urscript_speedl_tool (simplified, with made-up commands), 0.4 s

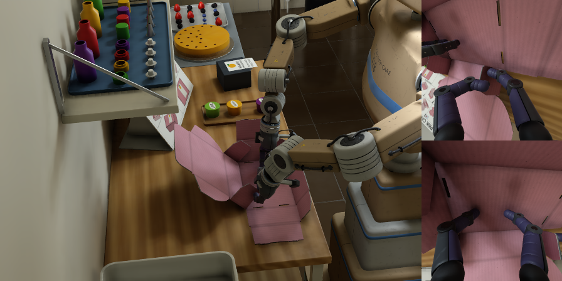R 99 1214 1496, -13 98 -13, 10 -12 -99, 45, tips 0 -31 146, 0 30 147. L 68 1182 1347, -25 84 49, -6 49 -87, 0, tips 0 0 146, 0 -12 108. Base. Camera 1237, -3 59 81, 100 6 0

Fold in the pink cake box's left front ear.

right: speedl(in_tool([0.000, 0.001, 0.000, 0.01, -0.01, 0.00]), a=5)
right: rq_move(149)
right: set_thumb([0.000, 0.000, 0.000])
right: set_index([0.000, 0.000, 0.000])
left: speedl(in_tool([0.123, 0.124, -0.118, -0.02, 0.23, -0.13]), a=5)
left: rq_move(255)
left: set_thumb([0.000, 0.000, 0.000])
left: set_index([0.000, 0.000, 0.000])
set_base([0.000, 0.000, 0.000])
